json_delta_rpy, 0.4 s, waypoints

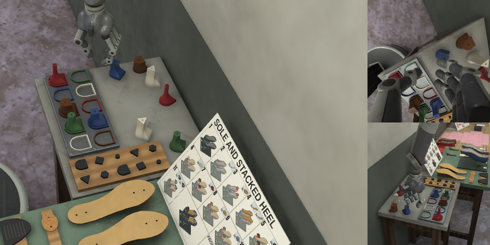R 572 126 104, 7 -3 -100, 93 -35 8, 33, tips 0 -29 176, 30 27 178, 0 27 178, -30 27 178. Base. Camera 401 -1342 1437, 22 64 -74, 97 -20 12

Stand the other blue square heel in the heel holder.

{"arm": {"position": {"x": 54.5, "y": 10.3, "z": -15.9}, "rotation": {"roll": -0.1, "pitch": 0.3, "yaw": -13.1}, "thumb": {"thumb_x": 0.0, "thumb_y": -0.5, "thumb_z": 0.0}, "index": {"index_x": 0.0, "index_y": 0.1, "index_z": -0.1}, "middle": {"middle_x": 0.0, "middle_y": 0.1, "middle_z": -0.1}, "ring": {"ring_x": 0.0, "ring_y": 0.1, "ring_z": -0.1}}}
